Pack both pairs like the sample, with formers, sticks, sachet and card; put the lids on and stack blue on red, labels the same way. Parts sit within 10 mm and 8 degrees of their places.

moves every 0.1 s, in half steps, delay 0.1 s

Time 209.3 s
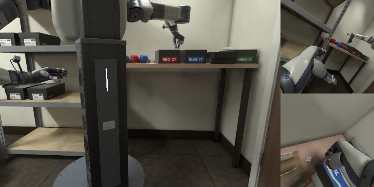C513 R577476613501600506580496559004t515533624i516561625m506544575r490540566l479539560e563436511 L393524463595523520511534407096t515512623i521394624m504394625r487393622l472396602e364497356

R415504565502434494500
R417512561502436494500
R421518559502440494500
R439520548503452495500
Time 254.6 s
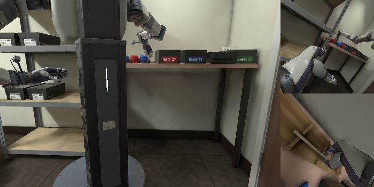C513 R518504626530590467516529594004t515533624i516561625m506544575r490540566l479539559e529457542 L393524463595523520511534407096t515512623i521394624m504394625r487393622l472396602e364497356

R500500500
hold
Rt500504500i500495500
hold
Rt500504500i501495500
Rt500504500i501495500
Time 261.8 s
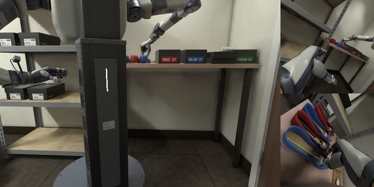C513 R509495577503595532403495524001t516535624i516558625m506544573r490540565l479539559e569424492 L393524463595523520511534407096t515512623i521394624m504394625r487393622l472396602e364497356

R500498500t500492502i499508502l500500501
R503480507498502499500t499482502i498518502
R507454517497506500500
R522444548490518503500
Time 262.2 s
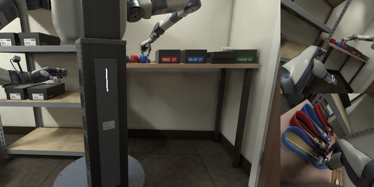C513 R509493578503595531403495524013t515527624i515567625m506544574r490540566l478539560e569424492 L393524463595523520511534407096t515512623i521394624m504394625r487393622l472396602e364497356

R540450582483532503500t500497500
R552458610477542505500
R556462618477544508500
R558466619479544509500
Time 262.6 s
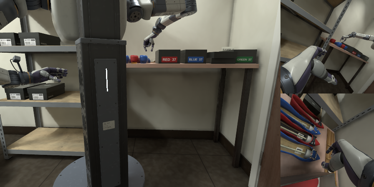C513 R517483594506598518411497546021t515522624i515572625m507544574r490540566l479539560e567427499 L393524463595523520511534407096t515512623i521394624m504394625r487393622l472396602e364497356

R558476615479544509500
R550514599481538509500
R538562578485530507500
R525582552492518504500
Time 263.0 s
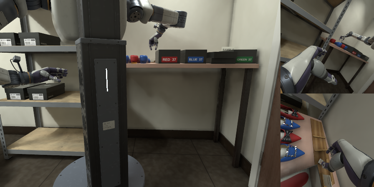C513 R528482615501600503427499569021t515522624i515572625m507544574r490540566l478539560e559442518 L393524463595523520511534407096t515512623i521394624m504394625r487393622l472396602e364497356

R515570530496512502500
R508542513
R504518505
hold
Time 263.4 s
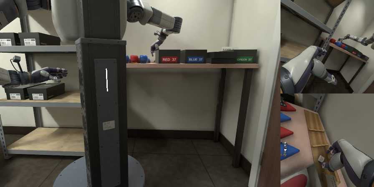C513 R531494621499600499433500574021t515522624i515572625m507544574r490540566l478539560e553448524 L393524463595523520511534407096t515512623i521394624m504394625r487393622l472396602e364497356

hold
R498524503501502498500
R498548506
R498554506500502500500
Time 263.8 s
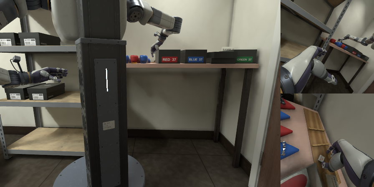C513 R531497621500600500433500575021t515522624i515572625m507544574r490540566l478539560e553449524 L393524462595523520511534407096t515512623i521394624m504394625r487393622l472396602e364497356

R499540504
R500522500
R500508500
hold
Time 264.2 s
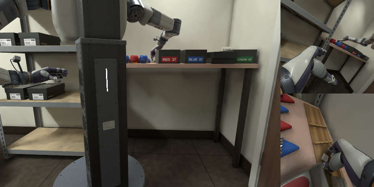C513 R531504622500600500434500575021t515522624i515572625m507544574r490540566l478539560e552451525 L393524463595523520511534407096t515512623i521394624m504394625r487393622l472396602e364497356

R500500500
hold
Rt500505500i500496500
hold
Rt500505500i500496500
Rt500499500i500496500
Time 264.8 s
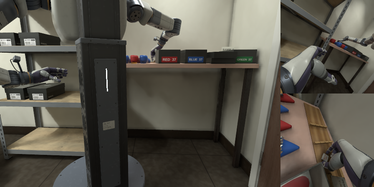C513 R531504622500600500434500575016t515525624i515569625m507543574r490540566l478539560e552451524 L393524463595523520511534407096t515512623i521394624m504394625r487393622l472396602e364497356

Ri500496500
Ri500496500
Ri500496500
Ri500496500
Ri500495500
Ri500495500
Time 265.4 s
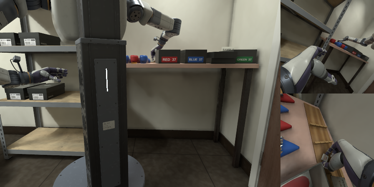C513 R531504622500600500434500575015t515523624i515563625m507544574r490540566l478539560e552451525 L393524463595523520511534407096t515512623i521394624m504394625r487393622l472396602e364497356

Rt501505499i501497499r500500499
Rt501511498i501494498m500500497r500500497l500500497
R501484498500502500500i501494497l501500497
R503454500500504500500t501510498i501492497m500500497r500500497
